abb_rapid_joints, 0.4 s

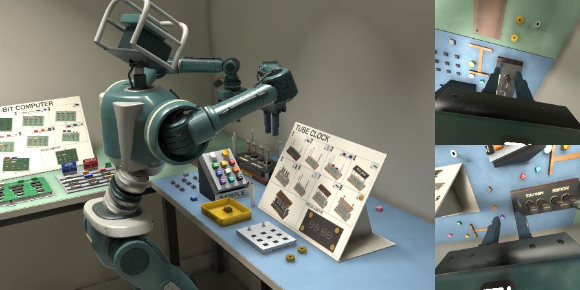R joints 110 14 -100 82 -70 88 63, 480 -20 1005, 0 0 -100, -4 100 0, 32. L joints 116 48 -112 91 107 -88 -51, 495 275 986, -1 1 -100, 100 -1 -1, 32. Torso joints 340. Base. Camera -531 -1579 1512, 44 85 -28, 88 -47 -5
T_ROB_R: MoveAbsJ [109.8,14.3,-99.8,82.0,-70.5,88.0,63.4], vmax, fine, tool0;
T_ROB_R: g_MoveTo 32.1;
T_ROB_L: MoveAbsJ [115.7,48.3,-112.5,91.0,106.9,-87.7,-51.5], vmax, fine, tool0;
T_ROB_L: g_MoveTo 31.8;
Set_torso [340.0];
Set_base [0.0,0.0,0.0];

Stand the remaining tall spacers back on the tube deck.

T_ROB_R: MoveAbsJ [114.1,29.0,-102.5,107.7,-69.9,83.6,95.0], vmax, fine, tool0;
T_ROB_L: MoveAbsJ [111.1,50.0,-114.9,82.3,104.1,-83.9,-61.3], vmax, fine, tool0;
Set_base [0.1,0.2,0.0];
